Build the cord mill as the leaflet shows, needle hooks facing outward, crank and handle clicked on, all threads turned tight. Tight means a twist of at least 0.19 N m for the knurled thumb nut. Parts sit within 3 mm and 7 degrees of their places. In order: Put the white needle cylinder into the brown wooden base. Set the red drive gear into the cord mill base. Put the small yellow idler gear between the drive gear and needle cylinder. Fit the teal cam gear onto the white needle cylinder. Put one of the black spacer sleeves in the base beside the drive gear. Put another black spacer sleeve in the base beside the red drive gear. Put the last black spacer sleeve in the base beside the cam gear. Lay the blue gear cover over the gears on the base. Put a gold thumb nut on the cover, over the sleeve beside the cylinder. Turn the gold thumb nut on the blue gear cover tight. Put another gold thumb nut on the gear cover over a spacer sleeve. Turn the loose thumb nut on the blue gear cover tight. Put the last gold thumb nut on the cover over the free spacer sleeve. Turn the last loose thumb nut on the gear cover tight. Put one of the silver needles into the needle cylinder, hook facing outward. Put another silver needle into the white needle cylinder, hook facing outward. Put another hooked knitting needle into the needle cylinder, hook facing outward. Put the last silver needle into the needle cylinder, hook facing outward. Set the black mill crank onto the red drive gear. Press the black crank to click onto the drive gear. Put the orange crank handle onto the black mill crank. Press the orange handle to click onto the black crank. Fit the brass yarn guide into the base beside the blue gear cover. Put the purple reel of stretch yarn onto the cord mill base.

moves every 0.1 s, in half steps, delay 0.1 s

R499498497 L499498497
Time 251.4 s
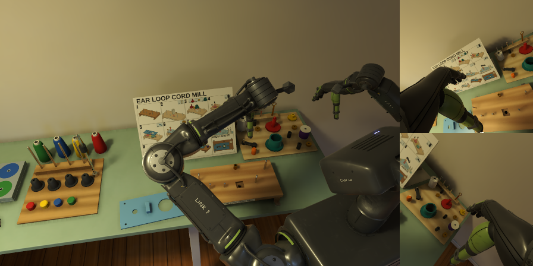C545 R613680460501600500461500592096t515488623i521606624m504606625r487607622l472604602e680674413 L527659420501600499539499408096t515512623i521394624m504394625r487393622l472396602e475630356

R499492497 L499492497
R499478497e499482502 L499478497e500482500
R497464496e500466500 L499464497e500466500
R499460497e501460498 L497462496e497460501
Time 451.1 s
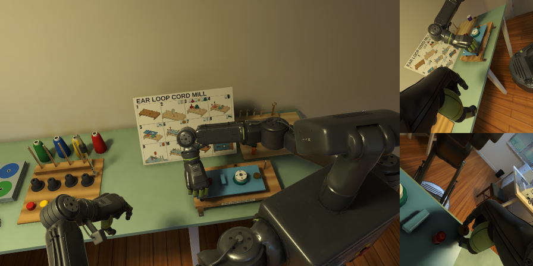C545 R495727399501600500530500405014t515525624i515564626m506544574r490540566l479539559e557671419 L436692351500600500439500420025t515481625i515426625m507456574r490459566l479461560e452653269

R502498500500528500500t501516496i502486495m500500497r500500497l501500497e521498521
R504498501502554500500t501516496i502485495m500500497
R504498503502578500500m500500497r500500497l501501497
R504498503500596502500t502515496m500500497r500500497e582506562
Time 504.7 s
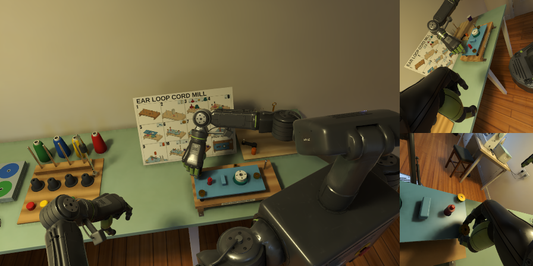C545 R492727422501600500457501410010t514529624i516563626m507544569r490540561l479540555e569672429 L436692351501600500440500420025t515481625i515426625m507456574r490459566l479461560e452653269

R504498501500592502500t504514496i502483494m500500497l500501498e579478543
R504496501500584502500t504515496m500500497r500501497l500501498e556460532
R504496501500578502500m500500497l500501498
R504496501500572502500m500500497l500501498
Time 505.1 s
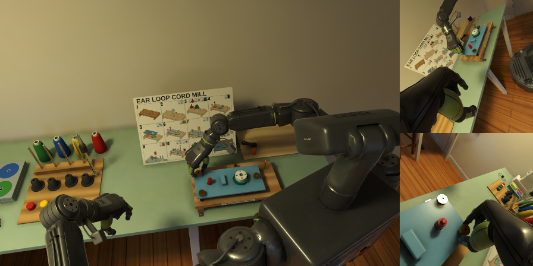C545 R492727422501600500411501454009t514530624i516563625m507544566r491540558l479541553e585668439 L435692351501600500440500420025t515481625i515426625m507456574r490460566l479461560e452653269

R504496499498568502500m500501498r499501499e509478505
R504498499498570500500e506510501 Le500502500
R504498499500574500500
R504496499502576500500r500502499
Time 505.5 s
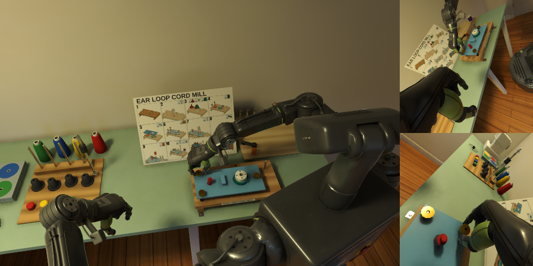C545 R492727422500600499400501504010t514530624i516563625m507545563r490541557l478542551e589664441 L435692351501600500440500420025t515481625i515426625m507456574r490459566l479461560e452652269

R504496499500586500500
R504498499500596500500
R504498499500602500500
R504498499500606500500e421520457
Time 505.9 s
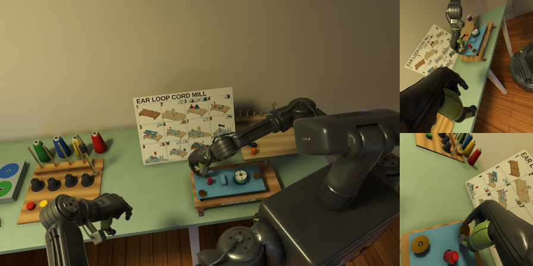C545 R492727422500600499423501564009t515530624i516563625m507545563r490543556l478542551e583667438 L435692351501600500440500420025t515481625i515426625m507456574r490459566l479461560e452653269

R502498498500608498500
R503496496502604498500
R505496497502588498500e433512446
R505498497500568498500
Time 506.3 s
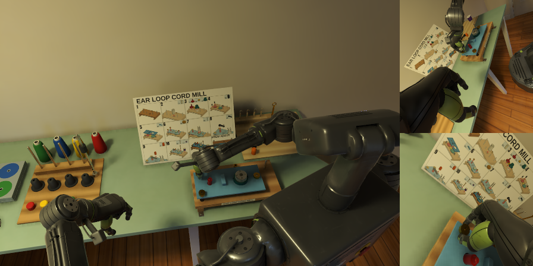C545 R492727422500600500489500599010t515530624i516563625m507545563r490543556l478542551e567672429 L435692351501600500439500420025t515481625i515426625m507456574r490460566l479461560e452653269

R505496497500538500500
R505496497500514500500
hold
hold
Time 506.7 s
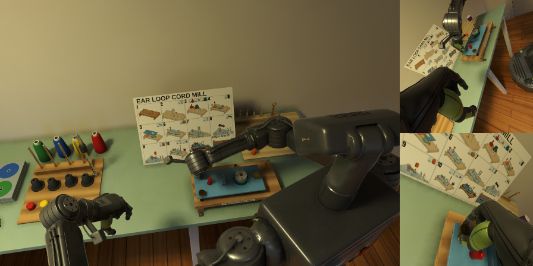C545 R492727422500600500514500599010t516530624i516563625m507545563r490543556l478542551e561673423 L435692351501600500439500420025t515481625i515426625m507456574r490459566l479461560e452653269

Rt502511497i502487496
Rt500504499i500495499
R502496498t500499500i500501500
Rt500497500i500503500
Rt500495500i500505500
hold
Rm500499502r500499501l500499501
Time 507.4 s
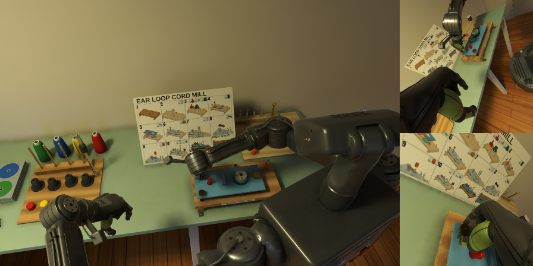C545 R492727422500600500513500599014t516527624i516567626m507545563r490543556l478542551e561673423 L436692351501600500440500420025t515481625i515426625m507456574r490460566l479461560e452653269

Rm500499505r500499502l500500503
Rt499500500m500498507r500498506l500499503
Rt499500500m499499507r500499504l501497504
R502496498500496500500m499500506r500497504l501498505
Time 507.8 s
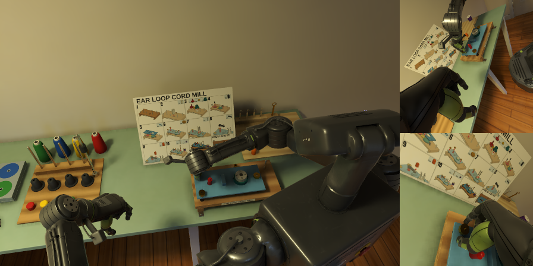C545 R492727422500600500513500599018t516524624i516569626m507544568r490541558l478541553e561673423 L435692351501600500440500420025t515481625i515426625m507456574r490459566l479461560e452653269

R502492498500474500500m500500502r500498503l500500503
R502488500500448500500i499500500m500500502r500499503l500501503
R504484501500422502500m500500502l500500502e552476548
R504484501500404502500e565470554
